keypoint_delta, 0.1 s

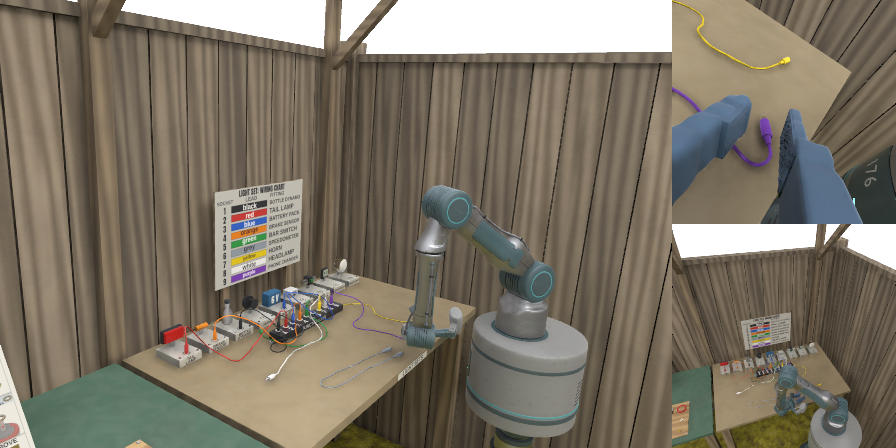R 326 728 1580, 20 35 91, 98 -13 -16, 31. Base. Camera 1619, 1 23 97, 100 -5 0

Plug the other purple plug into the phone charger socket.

R515499512486505494457509508
